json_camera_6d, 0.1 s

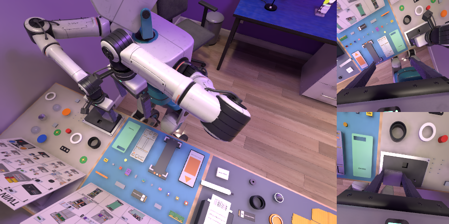R -314 23 872, -2 49 87, -90 -39 20, 61. L -125 -32 622, -2 49 87, -72 -61 33, 128. Base. Camera 826, 2 -49 -87
{"right": {"position": [-0.314, 0.023, 0.872], "rotation": [-0.434, 0.780, -0.451, -0.900, -0.387, 0.198], "gripper": 0.061}, "left": {"position": [-0.125, -0.032, 0.622], "rotation": [-0.690, 0.623, -0.368, -0.723, -0.606, 0.330], "gripper": 0.128}, "base": [0.000, 0.000, 0.000]}

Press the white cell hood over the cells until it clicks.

{"right": {"position": [-0.314, 0.026, 0.877], "rotation": [-0.434, 0.780, -0.451, -0.901, -0.387, 0.199], "gripper": 0.049}, "left": {"position": [-0.125, -0.032, 0.622], "rotation": [-0.690, 0.623, -0.368, -0.723, -0.606, 0.330], "gripper": 0.128}, "base": [0.000, 0.000, 0.000]}
